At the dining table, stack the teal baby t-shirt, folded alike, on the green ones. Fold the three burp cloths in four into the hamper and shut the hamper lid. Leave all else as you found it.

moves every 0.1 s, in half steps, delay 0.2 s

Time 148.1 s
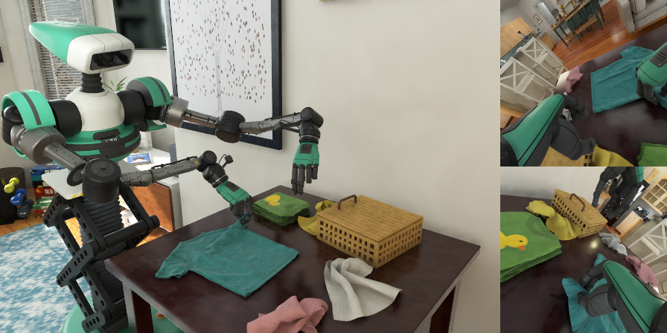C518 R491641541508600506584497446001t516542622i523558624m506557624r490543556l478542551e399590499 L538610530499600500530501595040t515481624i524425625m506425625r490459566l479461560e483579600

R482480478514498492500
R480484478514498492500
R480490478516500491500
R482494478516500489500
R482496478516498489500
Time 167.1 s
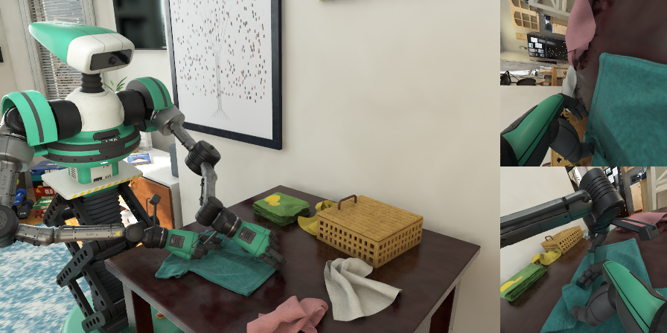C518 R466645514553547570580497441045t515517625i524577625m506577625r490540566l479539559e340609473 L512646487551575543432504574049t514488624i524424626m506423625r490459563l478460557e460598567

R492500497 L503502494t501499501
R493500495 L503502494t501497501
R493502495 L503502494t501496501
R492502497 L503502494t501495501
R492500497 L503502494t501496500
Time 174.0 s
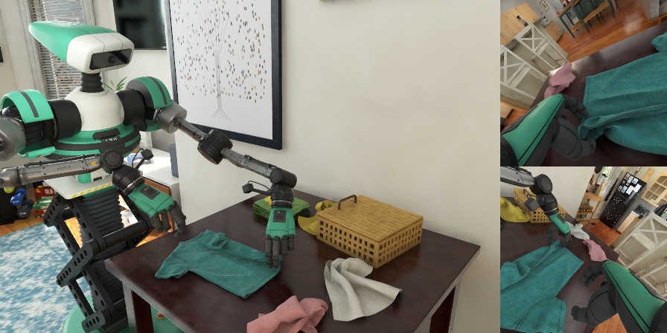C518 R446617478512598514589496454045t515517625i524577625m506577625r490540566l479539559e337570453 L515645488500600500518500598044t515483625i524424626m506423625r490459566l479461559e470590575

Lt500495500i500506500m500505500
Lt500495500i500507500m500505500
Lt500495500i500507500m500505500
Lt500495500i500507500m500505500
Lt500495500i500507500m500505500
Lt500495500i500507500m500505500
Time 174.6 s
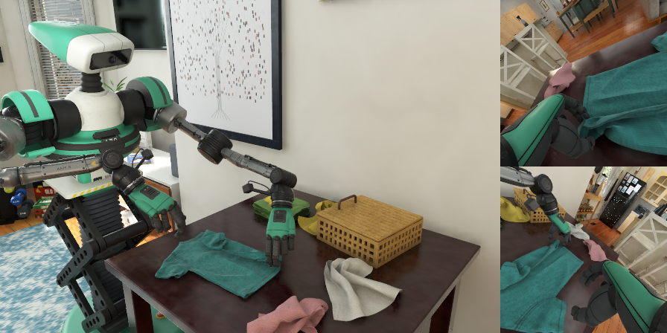C518 R446617478512598514589496454045t515517625i524577625m506577625r490540566l479539559e337570453 L515645488500600500518500598034t515478625i524430626m506428625r490459566l479461559e470590575

Lt500495500i500507500m500505500
Lt500495500i500507500m500505500
Lt500495500i500507500m500505500
Lt500494500i499507499m500505500
Lt500494500i499508499m500505500
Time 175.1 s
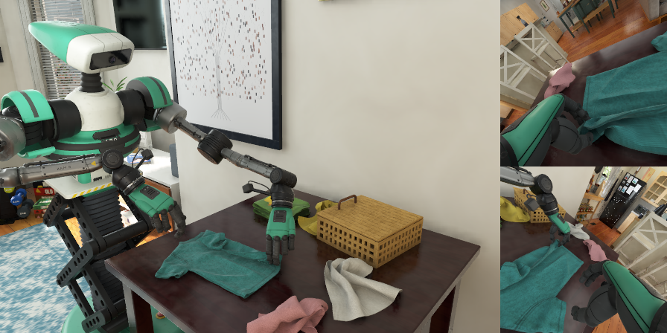C518 R446617478512598514589496454045t515517625i524577625m506577625r490540566l479539559e337570453 L515645488500600500518500598015t515470625i524443626m506437625r490459566l479461559e470590575

Lt500494500i500507499m500505500
Lt500494500m500506500
Lt500493499m500506500
Lt500491499m500506499
Lt500496498m500506499
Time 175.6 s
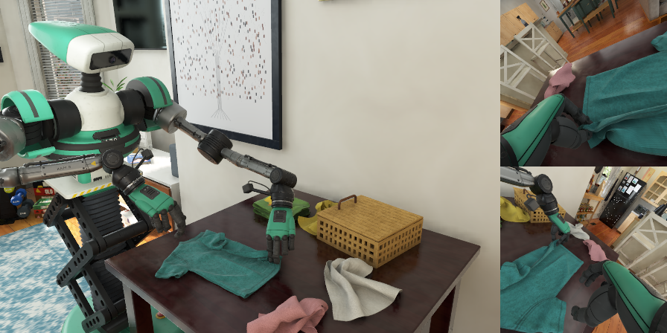C518 R446617478512598514589496454045t515517625i524577625m506577625r490540566l479539559e337570453 L515645488500600500518500598001t515464626i525451625m506445626r490459566l479461559e470590575

Lt501491497i498504498m500503498
Lt502484495i497506498m499506497r500500498l500500498
Lt503477492i497508496m499508495r500500497
Lt503476491i497509496r500500497l500500497
Lt503477492r500500497
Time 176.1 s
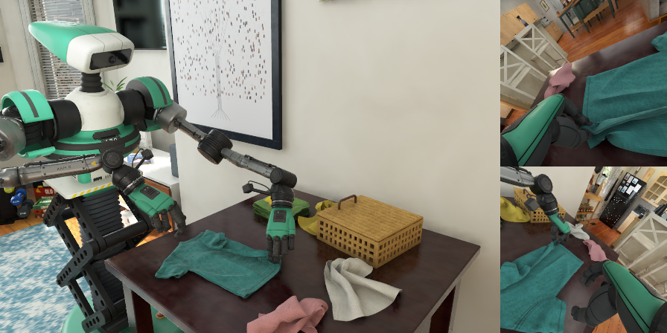C518 R446617478512598514589496454045t515517625i524577625m506577625r490540566l479539559e337570453 L515645488500600500518500598000t514464626i524453625m507449625r490459566l479461559e470590575

Lr500500497l501499498
Lr500500497l501499498
Lr500500497l500499498
Ll500500498
Lr500499497l500500498
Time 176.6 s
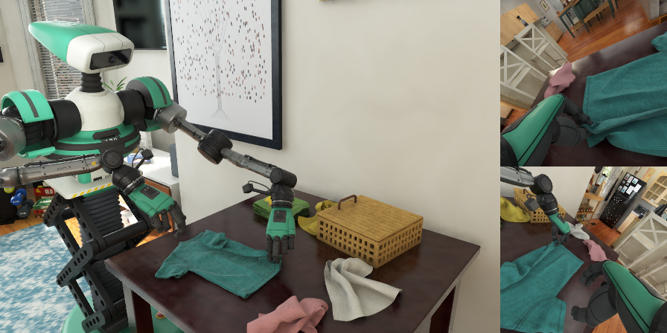C518 R446617478512598514589496454045t515517625i524577625m506577625r490540566l479539559e337570453 L515645488500600500518500598000t514461625i526452625m507448626r490460561l479460555e470590575

Ll500499498
L498498498l500499498
L495494493r500499499
L494490489
L490488486r499499499
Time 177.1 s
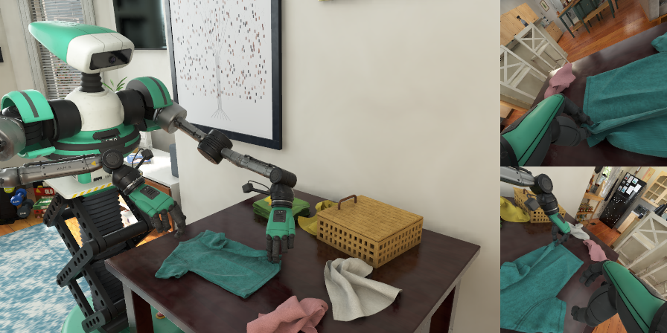C518 R446617478512598514589496454045t515517625i524577625m506577625r490540566l479539559e337570453 L515644487500600500518500598000t514461625i526452625m507448626r490459557l478459552e470590575

L489492484500500502500r499499499
L489498482502500502500
L491502482504500503500
L491506482504500503500
L489510482503500505500
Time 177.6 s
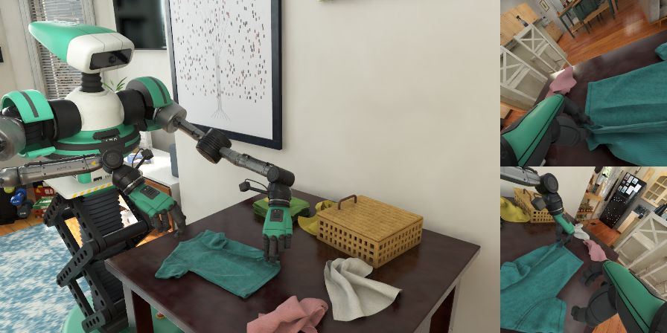C518 R446617478512598514589496454045t515517625i524577625m506577625r490540566l479539559e337570453 L512642483499600501518499598000t514461625i526452625m507448626r490457556l478458551e469589572

L489510482503500505500
L491510484
L492510488502500500500
hold
hold
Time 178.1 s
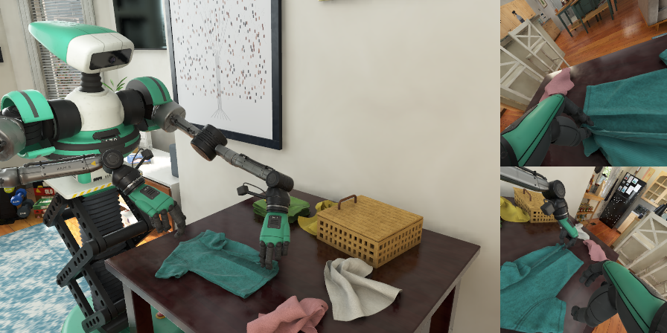C518 R446617478512598514589496454045t515517625i524577625m506577625r490540566l479539559e337570453 L510644479496600503518497598000t514461625i526452625m507448626r490457556l478458551e466583564

hold
L499506496498496502500
L496506491493492503500
L496506491491490503500
L497506491492490501500
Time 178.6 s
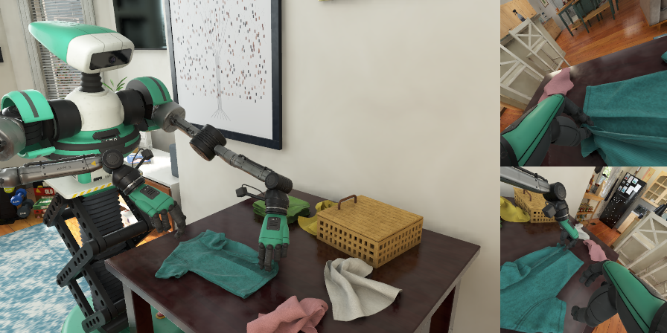C518 R446617478512598514589496454045t515517625i524577625m506577625r490540566l479539559e337570453 L509645478495600503517498599000t514461625i526452625m507448626r490457556l478458551e466583563

L497504493494494501500
hold
L500502500
hold
Lt503479492i495508496
L498502498t502488495i497502499m499502497r500500502l500500501
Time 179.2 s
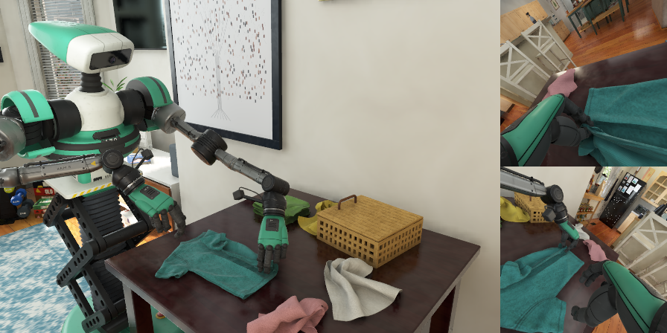C518 R446617478512598514589496454045t515517625i524577625m506577625r490540566l479539559e337570453 L508645476494600497511504599000t514461625i526452625m507448626r490457556l478458551e466588567

Lt501506499i499488502m499488500r500501504l500501503
L499500496t501518500i500478501m499482500r500501506l501502507
L499500496t501522500i501477500m500479500r500501504l501502506
L497500495t500515500i499484499m500488500
L497502495500500498500r500500502l500500502
L497502495t500501500i499498500
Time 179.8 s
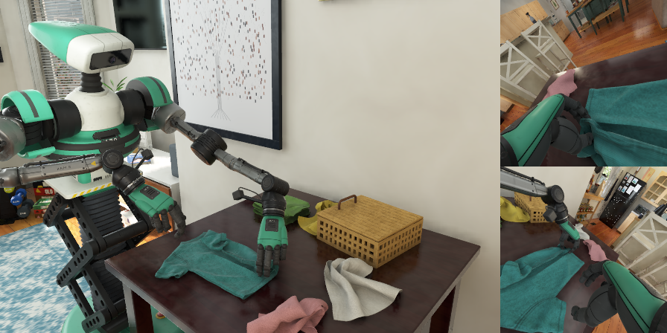C518 R446617478512598514589496454045t515517625i524577625m506577625r490540566l479539559e337570453 L507645476494600497511503599029t515475625i525432626m506431625r490459562l479461557e466588566

L497500495r500500502
Lr500500502
L499500496
L497500495r500501501
L497500495r500501501
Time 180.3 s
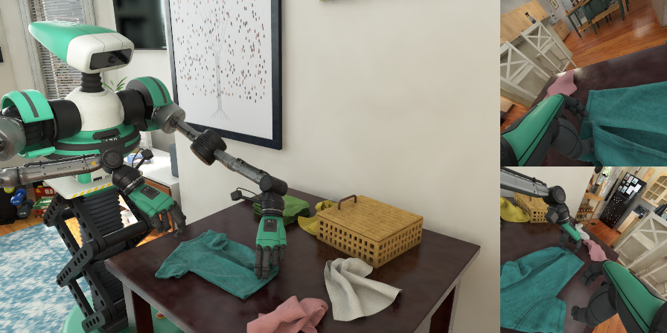C518 R446617478512598514589496454045t515517625i524577625m506577625r490540566l479539559e337570453 L507645475495600497511503599040t515481625i524425626m506426625r490459564l478461559e465588566

L498502498500502500500
hold
hold
hold
L496492497
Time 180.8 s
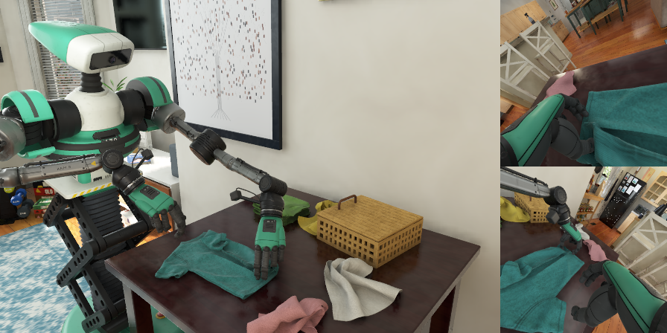C518 R446617478512598514589496454045t515517625i524577625m506577625r490540566l479539559e337570453 L506645474495600498511503599040t515481625i524425626m506426625r490460566l478461559e465587565

L495480495
L492466497498498500500
L491456503498496498500e520510534
L492454511501494496500e525510543
L491454519501494496500e521512542
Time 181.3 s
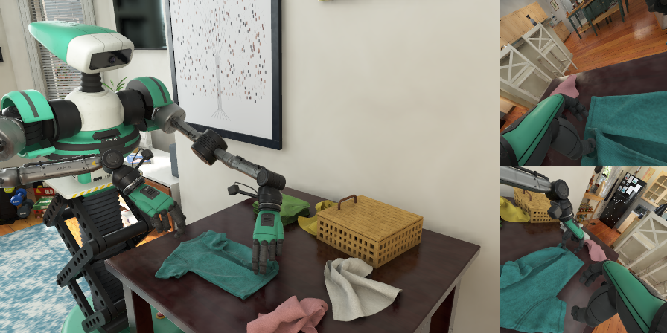C518 R446617478512598514589496454045t515517625i524577625m506577625r490540566l479539559e337570453 L505639473495600496510504599040t515481625i524425626m506426625r490460566l478461559e466588567

L489456527499494496500e518512546
L488456532498494498500e518508548
L490466531500496498500
L496480524500498498500
L500490512500498500500
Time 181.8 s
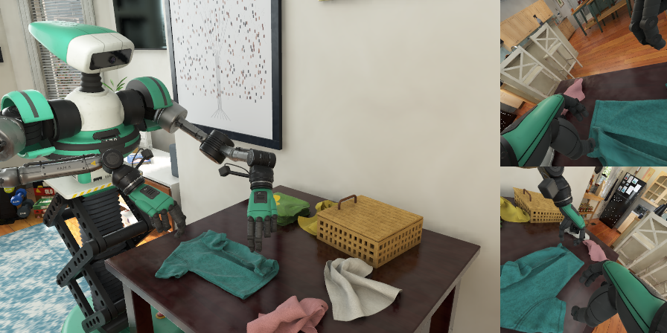C518 R446617478512598514589496454045t515517625i524577625m506577625r490540566l479539559e337570453 L502627478499600496505504600040t515481625i524425626m506426625r490460566l478461559e472592580

hold
hold
hold
R503502484498496500500t500497500i500503500m500502500 L495498517
R506502467498490502500t500493500i500507500m500507500 L491496537500502500500
R511502451496484501500 L487494552
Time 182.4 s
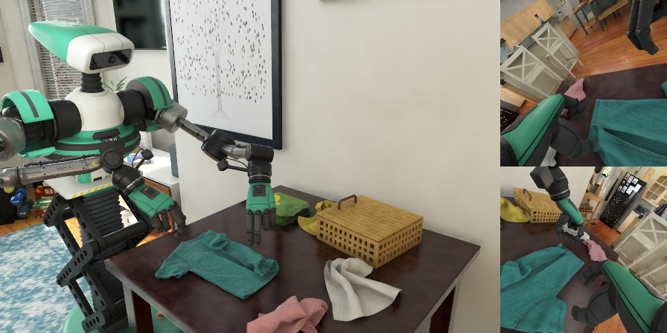C518 R446617478512598514589496454045t515517625i524577625m506577625r490540566l479539559e337570453 L502624482500600496504504600040t515481625i524425626m506426625r490460566l478461559e473592583

R516502444496480501500 L479492559500502500500
R523504441493478503500 L470490564502504500500
R529504442493476503500 L462492562
R534504447494474501500 L458494555500504502500
R539504454492474501500 L450496550500504502500
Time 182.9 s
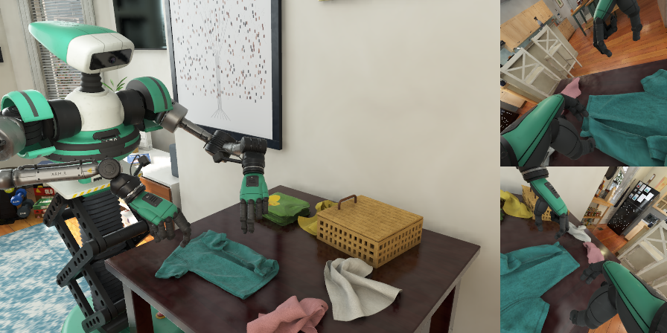C518 R449617466508599513594496466058t515510625i524584625m506584625r490540566l479539559e338569452 L498622494500600496505504600040t515481625i524425626m506426625r490460566l478461559e474596598

R547504464492474501500 L438498542502504500500
R556504473494474499500e560496507 L425498531502504500500
R562506483494474497500 L418498518502506502500
R563506489492474497500 L415500507500506502500
R556508496492474499500 L420500492
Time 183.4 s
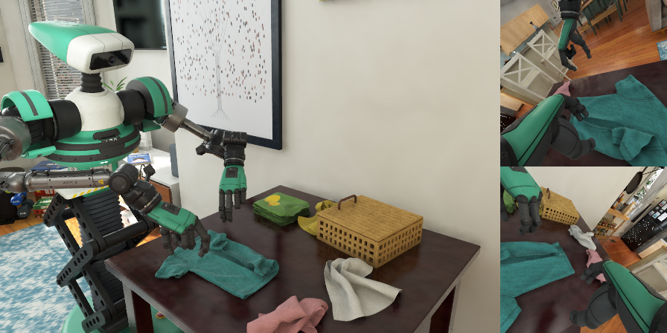C518 R460618454504600508599497490059t515510625i524584625m506584625r490540566l479539559e351569453 L483620507501600497509503600040t515481625i524425626m506426625r490460566l478461559e473599612

R548506503492476499500 L431502479500504500500
R543504510494478499500 L441500467502504500500
R538504513496482499500 L447502458502504502500
R536504515496484497500 L446502452
R533504518496482497500 L444504449498502500500
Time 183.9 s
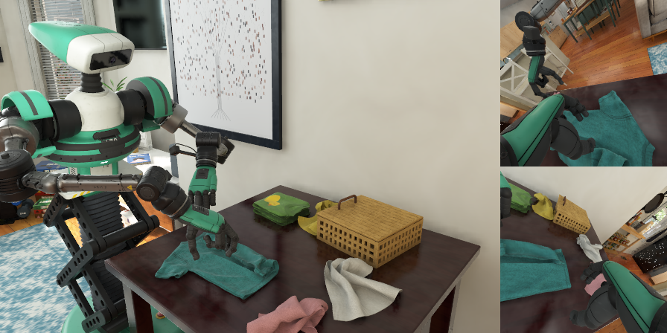C518 R476620453504600504599495516059t515510625i524584625m506584625r490540566l479539559e368571459 L461620505500600497513503599040t515481625i524425626m506426625r490460566l478461559e471602608

R529504519496484499500 L446504448498504500500
R527502519496486499500 L452504451
R522502516498488500500 L460502460
R514502515498492500500 L469502470
R506502509 L485502483
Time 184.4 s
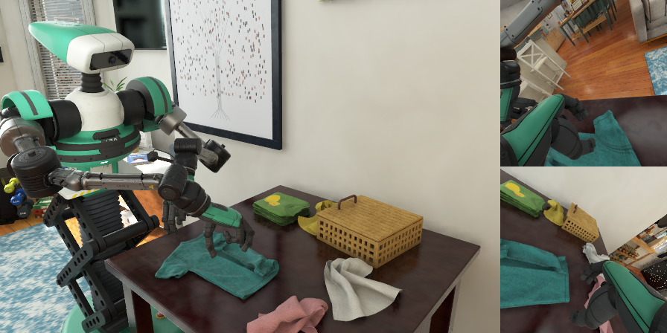C518 R485620458505600502595495532059t515510625i524584625m506584625r490540566l479539559e379571465 L447620491499600497516503599040t515481625i524425626m506426625r490460566l478461559e467605593

L495502495
L500502500500502500500
hold
hold
R500504500 L500504502
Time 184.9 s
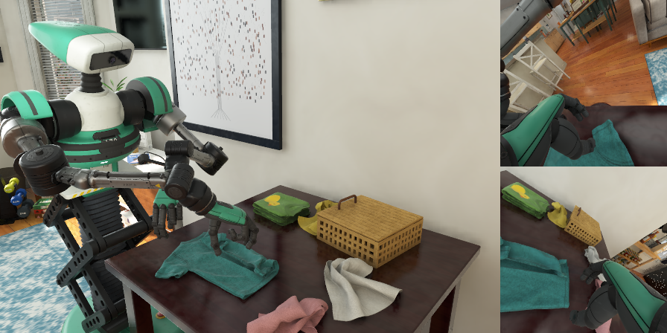C518 R487620460505600501594495535059t515510625i524584625m506584625r490540566l479539559e382571467 L443620487499600497516503599040t515481625i524425626m506426625r490460566l478461559e465605588

R500516500502498500500e504524501 L500516502e504510499
R502534500e504562501 L500534500e503534494
R502554500e504588499 L500550498e502556490
R502558498e502592498 L500556498502500502500e501560492
R500552498e502584498 L500550500e503556492
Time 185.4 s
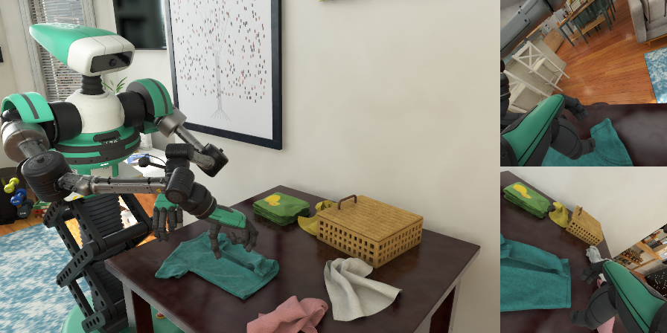C518 R487624460505600502593495536059t515510625i524584625m506584625r490540566l479539559e382578468 L443624487499600497517503599040t515481625i524425626m506426625r490460566l478461559e465608588

R498542500e505574497 L500542500e506552491
R498534502e505570495 L500534500498500498500e508550489
R500524502e505566493 L500526502e509550485
R502508502e509550496 Le509536483
R500498502498500500500e506524501 L500500500
